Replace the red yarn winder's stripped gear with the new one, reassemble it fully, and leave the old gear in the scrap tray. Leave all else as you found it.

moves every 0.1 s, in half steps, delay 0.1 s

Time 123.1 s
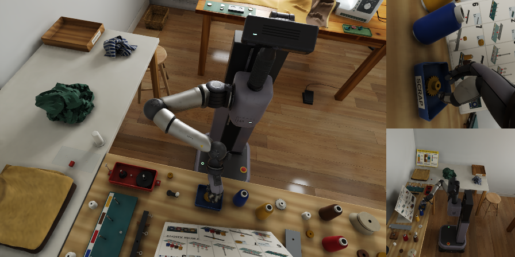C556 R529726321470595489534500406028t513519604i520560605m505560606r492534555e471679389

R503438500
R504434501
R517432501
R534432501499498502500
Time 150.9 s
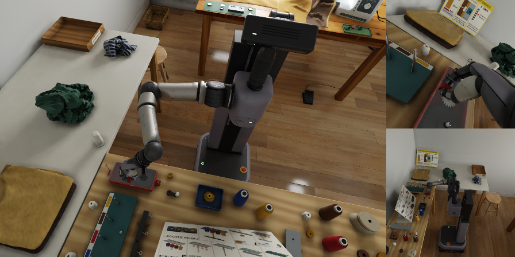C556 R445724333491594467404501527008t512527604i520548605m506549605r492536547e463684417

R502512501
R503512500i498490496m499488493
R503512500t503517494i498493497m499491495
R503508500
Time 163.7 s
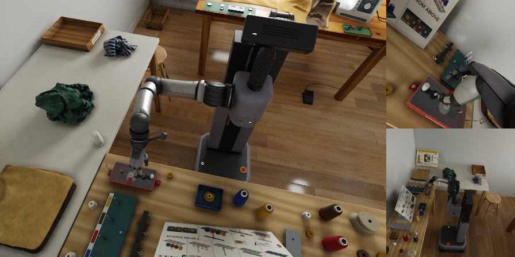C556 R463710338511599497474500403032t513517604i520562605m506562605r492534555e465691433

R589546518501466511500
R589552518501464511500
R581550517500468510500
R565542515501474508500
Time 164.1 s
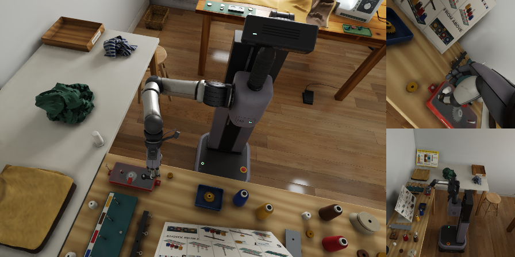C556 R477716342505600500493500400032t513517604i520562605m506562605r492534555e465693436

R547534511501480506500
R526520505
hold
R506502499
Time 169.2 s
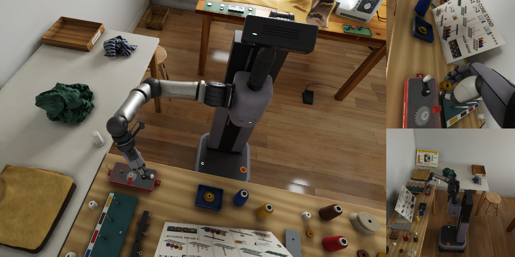C556 R459707338500600500555500417017t513525604i520555605m506554605r492536547e463685424

R503542500
R503532500
R502518501
hold
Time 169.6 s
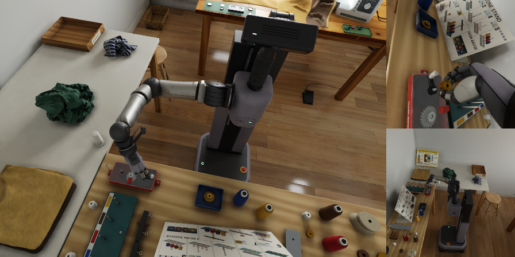C556 R459716338500600500555500417017t513525604i520555605m506554605r492536547e463687426

hold
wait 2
R503502500
R502506501
R502510501498500499500
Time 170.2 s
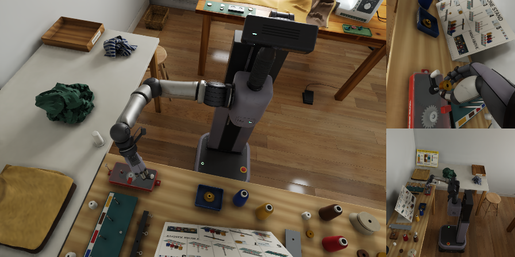C556 R459717338500600500555500417017t513525604i520555605m506554605r492536547e464688426

R502510501
R502510501
R502510501
R502510501497500500500
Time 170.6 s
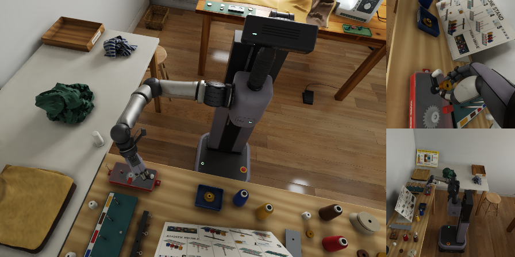C556 R459719338500600499555499417017t513525604i520555605m506554605r492536547e464688427

R502510501
R502510501
R502510501
R503510500
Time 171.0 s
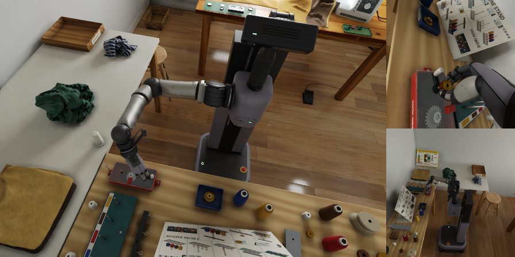C556 R459721338500600498555498417017t513525604i520555605m506554605r492536547e464689428

R503510500
R503508500
R502510501
R502510501
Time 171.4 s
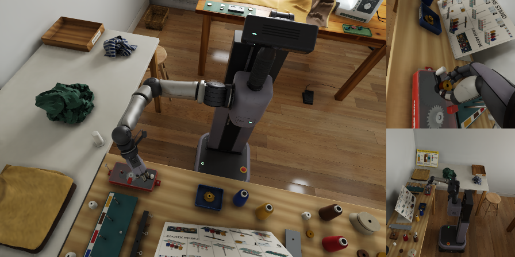C556 R459723338500600498555498417017t513525604i520555605m506554605r492536547e464689428

R502508501
R502506501
R502502501t503511497m499493497
hold
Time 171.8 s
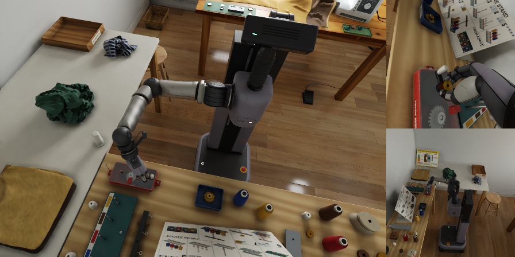C556 R459724338500600497555498417017t512525604i520555605m506555605r492536547e464689428

hold
R503498500503500500500
R504498498506508499500
R504498498506546499500
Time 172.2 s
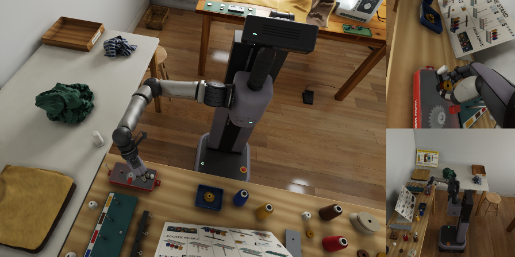C556 R459724338500600498555498417017t513525604i520555605m505554604r492536547e464689428

R506498499503588500500
R506498499500622500500
R506498499500634500500
R506498499497638500500
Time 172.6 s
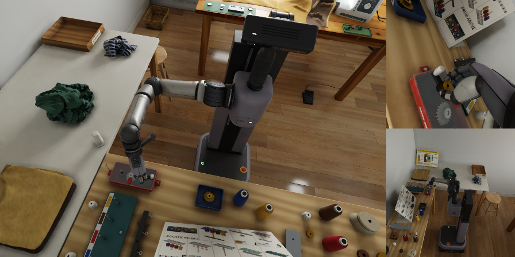C556 R459724338500600501517501401017t513525604i520555605m505554604r492536547e465692433

R506498499497638500500
R505498496497638500500
R505498496499630502500
R505498496498592503500
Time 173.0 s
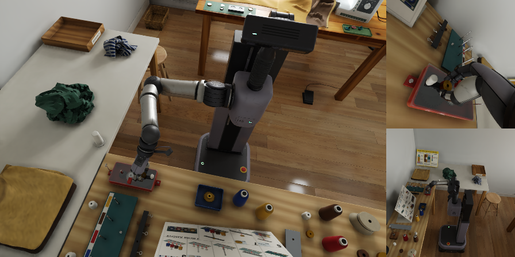C556 R460724338501600500440501420017t513525604i520555605m505554604r492536547e464691431

R504498498498550503500
hold
hold
hold
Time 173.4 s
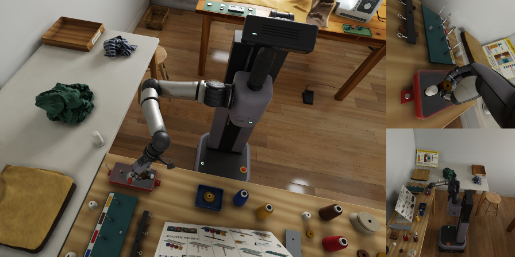C556 R460724338500600499413499451017t512525604i520555605m504554604r492536547e463687424

Rt502509498i499495499m501496499
R503496500501490498500t501503500i500498500m500499500
R503496500501452498500t500499500i500501500m500501500
R503498500501410498500t500498500i500502500m499502500
R502498501500378500500t500498500
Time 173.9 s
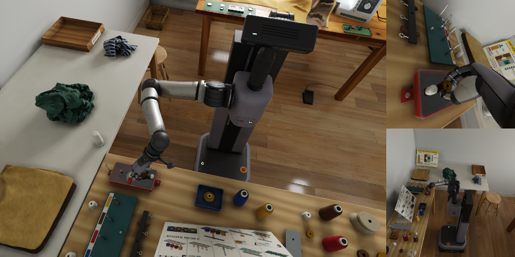C556 R460724338500600500417500445019t512524604i520556605m505555605r492536547e464688426

R502498501499366502500
R500496500499364502500t500499500
R498498499497364500500m501499499
R498498499497364500500
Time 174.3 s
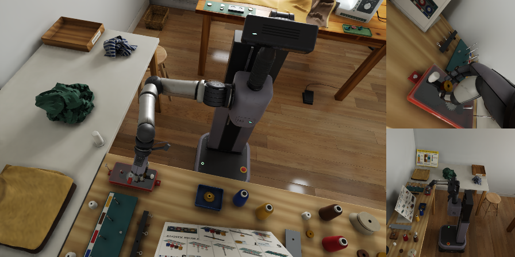C556 R460724338501600501477501403023t512522604i520557605m504557605r492536547e465693434

R501498498497370500500t500503500i500496500m501501500r500498509
R501496498497406500500i500499500m501500501
R503496500497458500500t501510498i499496499m500496500r500499505
R503498500499530502500t502518494i499493497m500492497r500501499
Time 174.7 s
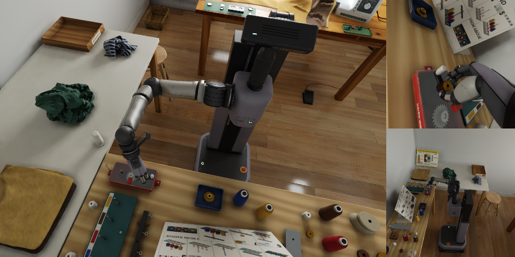C556 R459724338501600501549500413021t512523604i520556605m505557605r492534553e464689428

R504498501500586500500t502521492i499491497m499491496r500500498
R504498501500620500500r500500498
R506496499500634500500t503520493i499490497m500492497r500500498
R506496499499636502500i498489497r500500498
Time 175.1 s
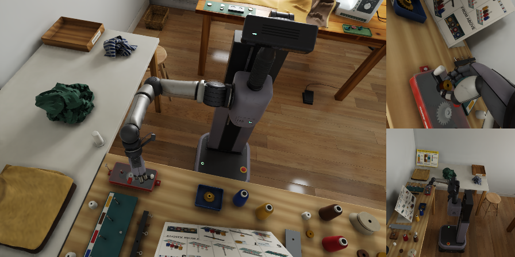C556 R459725338500600501517501401016t511526604i520555605m505555604r492534552e465692433

R504496498499638502500m500491497r500500498
R504496498499638502500
R504496498499632502500t503515495i499492498m500493498r500500499
R502496497498594503500t501505499i500497499m500498499
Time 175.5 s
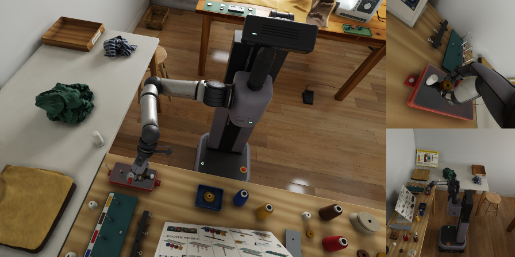C556 R460724338501600501440501420016t511526604i520555605m505555604r492534550e464691431

R502496497498542503500t500499500i500501500m500501500r500500501
R503498500499470502500t500498500i500502500m500502500
R502498501500414500500t501498500i500503500m500503500
R500498503500378500500
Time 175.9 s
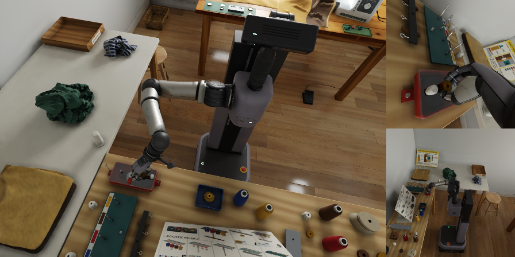C556 R460724338500600500417500445020t510523604i520556605m505557605r492534550e463688426

R499498502500366500500
R500498500499364502500i500499500
R498498499499364502500t500498500r500500501
R498498499497364500500t501498500i500500501r500500503
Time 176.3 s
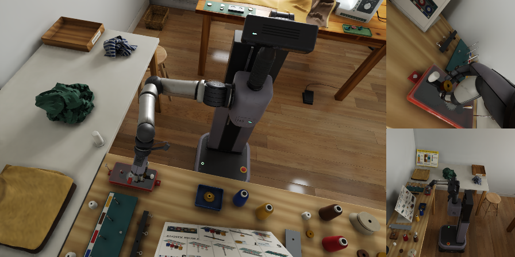C556 R460724338501600501477501403023t511522604i520558605m505559605r492534551e465693434

R500498497497370500500t502503500i500498500m500497500r500499505
R502496497497406500500i500496500m500496500
R504496498497458500500i500496500m500496501r500500502
R504498501500530500500i500499500m501500500
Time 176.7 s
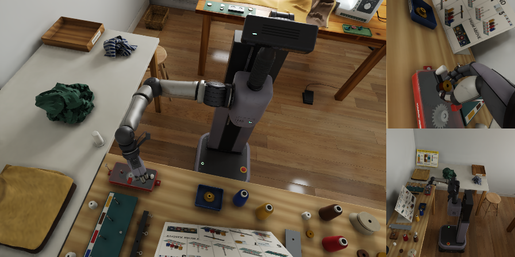C556 R459724338501600500549500413021t513523604i520556605m505556605r492533555e464689428

R503500502502586501500t501512497i499496499m500497499r500501498
R504498501500620500500t502520493i498492497m500493496r500500497
R504498501499634502500t502521493i498490497m499491496
R504498498497636500500t502520493i499489497m499489496r500500498
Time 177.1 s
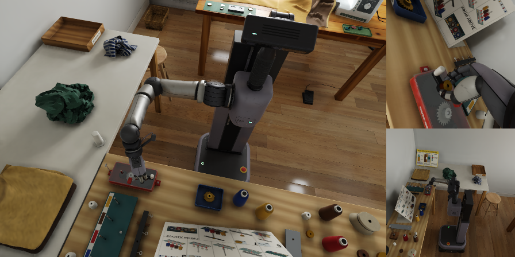C556 R459725338500600501517501401017t513525604i520555605m505556605r492534554e465692433

R502498497497638500500r500500498
R501496498497638500500r500500498
R501496498497632500500t502515495i498492497m500491497
R501496498499592502500t501505499i499498499m500497499r500500501
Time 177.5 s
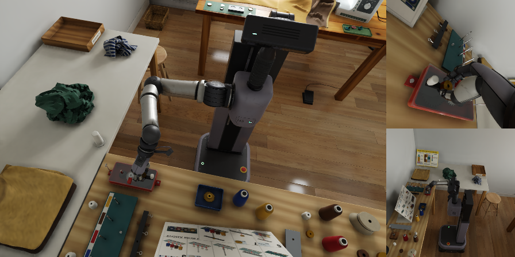C556 R460725338500600500440501420016t513526604i521554605m504555605r492534551e464691431

R500496500499542502500t500499500i500501500m500501500
R502498501500470500500t500498500i500502500m500502500
R502498501500414500500t500498500i500503500m500503500
R500498503500378500500
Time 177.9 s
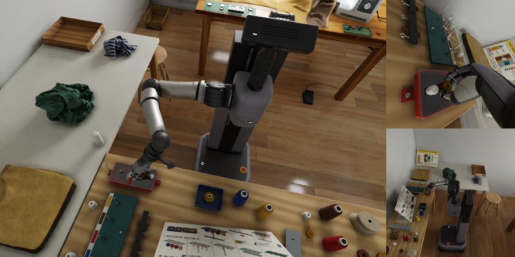C556 R460724338500600500417500445020t513524604i520555605m505557605r492534552e463688426

R499498502498366499500i500502500
R500498500498364499500m500499500
R498498499497364500500
R498498499497362500500t500498500m500499500r500500501
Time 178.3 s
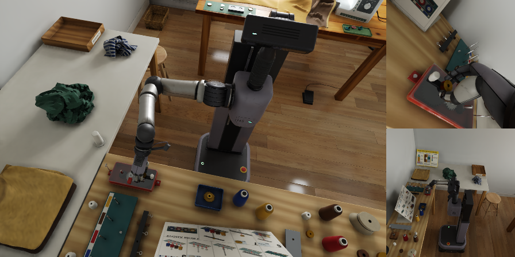C556 R460725338501600501477501403023t513523604i520558605m505559605r492534552e465693434

R500496497497370500500t500503500i500496500m501496500r500500503
R502494497497408500500i500495500m501496500r500500503
R504496498497460500500t500501500i499500500m501500500
R504498501499530502500t500506498i499499499m500499499
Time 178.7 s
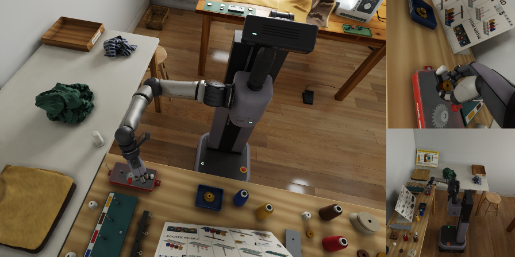C556 R459724338501600501549500413020t513523605i520556605m505556605r492534554e464689428

R503500502500584500500t501516495i499495498m499495497r500500498
R504500501500620500500t502522492i499491497m499491496
R503498500500634500500t502519493m500490496r500500498
R504498498499638502500t502519493i499490497m500489496r500500498
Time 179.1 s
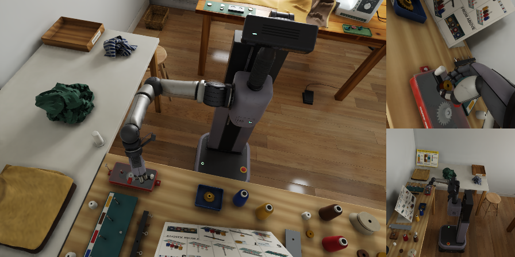C556 R459725338500600501517501401017t513526604i520555605m505556604r492534554e465692433

R502496497497638500500r500500498
R502496497497638500500r500500498
R502496497497630500500r500500498
R501496498499592502500
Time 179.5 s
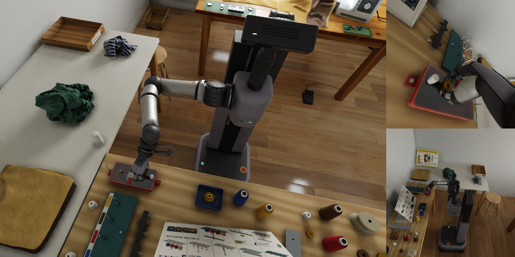C556 R460725338501600500440501420016t513526604i520554604m505556605r492534551e464691432

R501496498499550502500i498492498r500500498
hold
hold
Rt503519493r500501498
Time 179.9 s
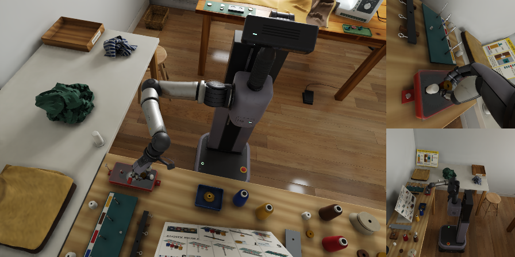C556 R460725338500600500413500451016t512526604i520554605m505556605r492534549e463687424

Rt502515495i499494498m500492497r500501499
Rt501505498i500498499m500497499r500500501
R500496500500492500500t500499500i500501500m500501500r500499501
R502496501500454500500t500498500i500502500m500502500
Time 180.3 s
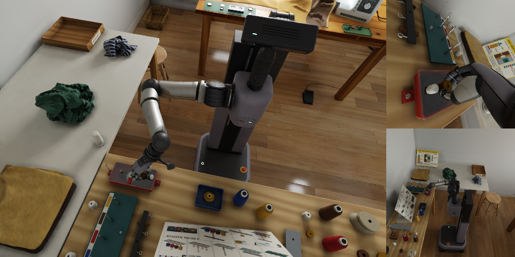C556 R460725338500600500413500451017t513525604i520554605m505556605r492535548e463687424

R502498501500410500500t500498500i500503500m500503500
R500498503500378500500e510528566
R499498502500366500500
R500498500499364502500t500499500m500499500
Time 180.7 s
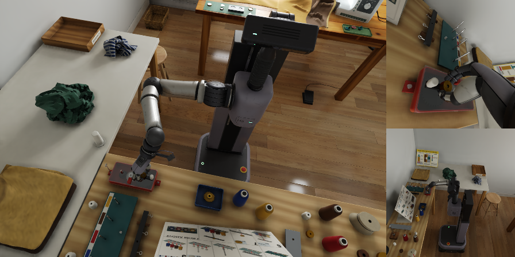C556 R460724338501600500440501420023t513522604i520557605m505558605r492534549e464691431

R500498500497364500500m500499500
R500498497497362500500t500498500r500500503
R501498498497370500500t500503501i500498501m500497501r500500507
R502496497497408500500i500497501m500496501
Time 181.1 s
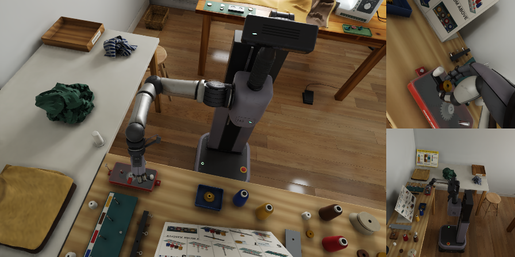C556 R459724338501600501517501401024t513521604i520558605m505558605r492534549e465691433

R503496500497458500500i500496500m500496500
R504498501500528500500t500504499i499499500m500498499r500500501
R503500502500584500500t501513495i499496498m500495497r500500498
R502498501500622500500t502520493i499492497m500492496
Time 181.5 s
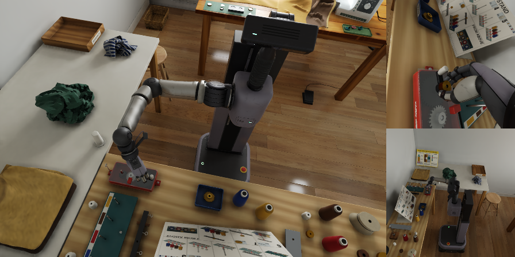C556 R459724338500600500549500413020t513523605i520555605m505555606r492534556e464689428

R503498500499634502500t502520493m499491496r500500497
R504496498499638502500i499491497m499490496
R504496498497638500500t502519493i498490497m499488496r500500498
R502496497497638500500t502519493r500500498
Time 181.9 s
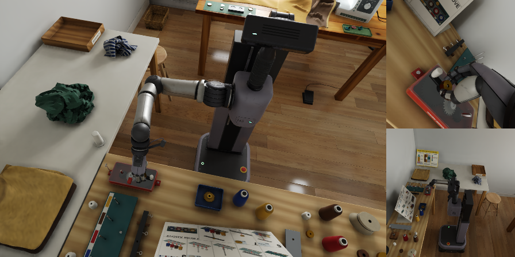C556 R460725338500600501477501403016t513526604i520554605m505556605r492534553e465692435

R501496498497630500500t501515495i499493498m500491497
R501496498499592502500t500505499i500498500m500497499r500500501
R500496500499542502500t500499500i500501500m500501500
R500496500500470500500t500498500i500503500m500503500
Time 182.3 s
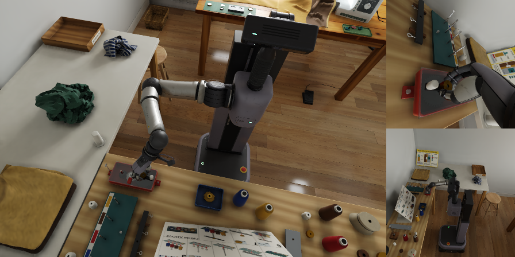C556 R460725338500600500417500444017t513525604i521554605m504555605r492534551e464688426

R502498501500414500500t500498500i500503500
R500498503500378500500
R500498503498366499500i500500499
R500498500498364499500i500499500
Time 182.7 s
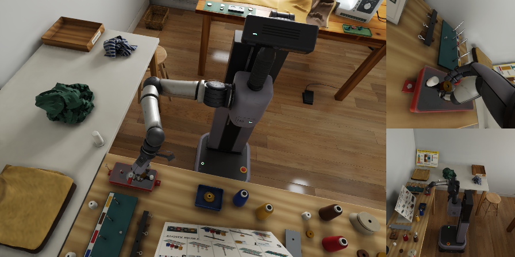C556 R460725338500600501440501420023t513522604i521557605m504558605r492534552e464690431

R500498497497364500500
R500498497497364500500
R500496497497370500500t500503500i499498501m501496500r500500503
R501496498497408500500t500505499i499499500m501498499
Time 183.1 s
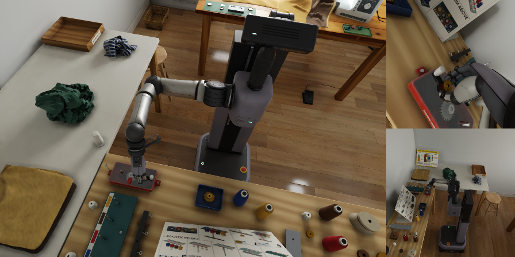C556 R459725338500600501517501401023t513522604i521556605m504558605r492534552e465691433

R503496500497458500500t501513497i499495499m500494498r500500501
R504498501500530500500t502520493i499491497m500492496r500500497
R504498501500586500500t502521492i499491497m500492497r500500497
R503498500500620500500t502521492i499490497m500490496
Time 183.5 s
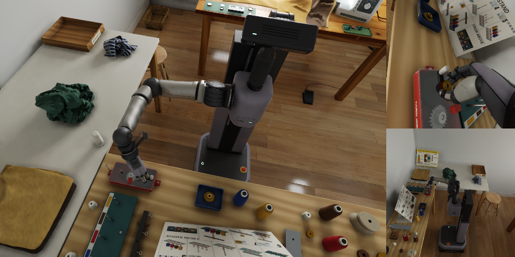C556 R459725338500600500549500413017t513525604i520555605m505556604r492534554e464689428

R504498498499632502500r500500498
R504498498499636502500r500500498
R504498498497638500500r500500498
R504498498497638500500
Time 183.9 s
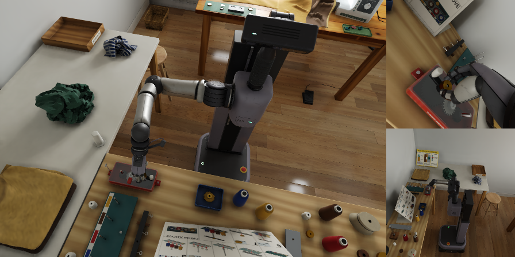C556 R460725338500600501477501403016t512526604i521554605m505556604r492534551e465692434

R502498497497632500500t502515495i498493498m499492498r500500499
R502496497499592502500t501505498i499498499m500497499
R501498498499542502500t500499500i500501500m500501500r500500501
R502498501500470500500t500498500i501502500m501502500
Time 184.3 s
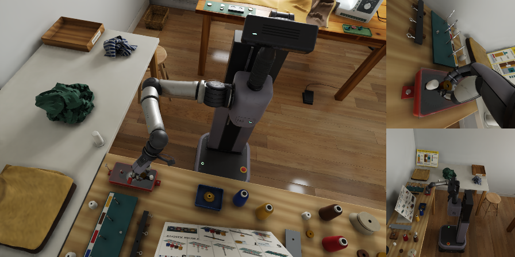C556 R460725338500600499417500445017t512525604i520554605m505556605r492534549e464688426

R500500503503416500500t501498500i501504500m500503500
R500498503503380500500i500503500
R499498502500366500500i500501500
R500498500497364500500t500498500m500499500r500500501
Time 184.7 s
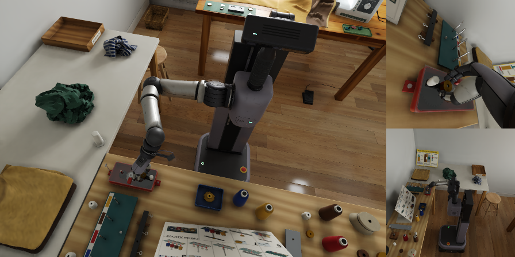C556 R460725338500600501440501420023t512522604i521558605m505559605r492534551e464690431

R498498499497362500500i499500500m500499500r500500503
R500498497497362500500i499501500r500500504
R500496497497370500500t500503501i499498501m500497501r500500504
R502496497497408500500i500497501m500496501
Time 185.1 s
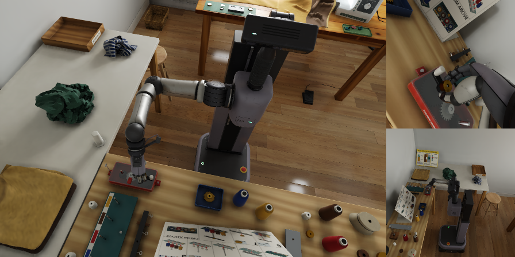C556 R459725338501600501517501401024t512521604i520558605m505558605r492534553e465691433

R503496500497460500500t500504500i500496500m500496500
R504498501500530500500t501504499i500498499m500498499
R503500502502584501500t501513496i499495498m500495497r500500498
R504498501502620501500t502520493i499492497m500491496
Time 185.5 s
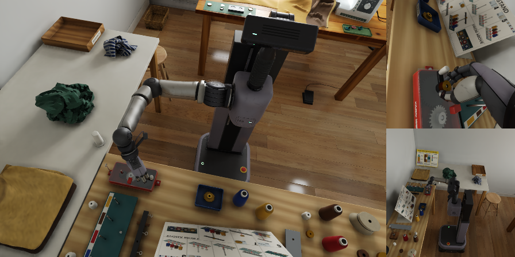C556 R459725338501600500549500413020t512523605i520555605m505555606r492534556e464689428

R504498501499632502500t503521492i498490497r500500497
R506496499497636500500i498489497m499490496
R504496498497638500500t504520493m499489496r500500498
R504496498497638500500r500500498
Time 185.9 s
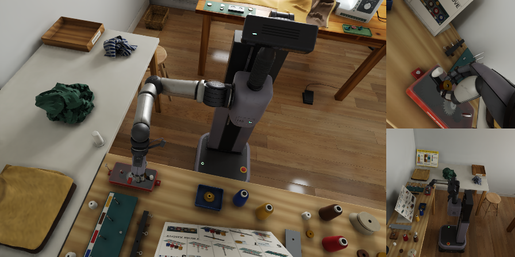C556 R459725338500600501477501403017t511526604i520555605m505555605r492534553e465692435

R502496497499632502500r500500498
R504496498499594502500
Rr500500498
hold
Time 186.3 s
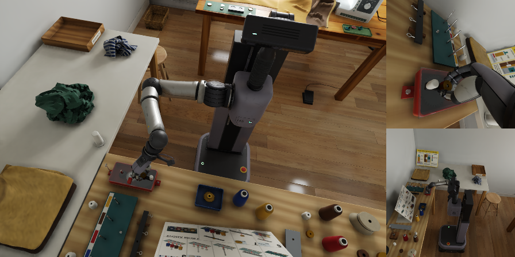C556 R460725338500600500416500445016t511526604i520555605m504554605r492534550e464688426

hold
Rr500501498
Rt503515495i499492498m500493497r500501499
Rt501505499i500497499m500498499r500500501
R503496500500492500500t500499500i500501500m500501500r500499501
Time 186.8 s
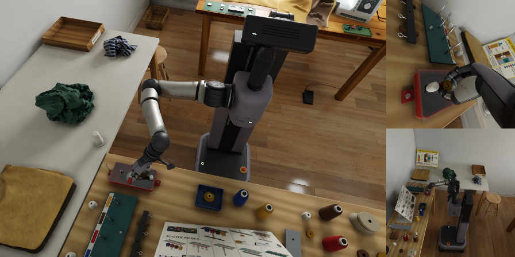C556 R460725338500600499413500451017t511526604i520555605m504554605r492535548e463687424

R503496500500454500500t500498500i500502500m500502500
R502496501500410500500t500497500i500503500m500503500
R500498503500378500500i500503500
R499498502500368500500i500501500
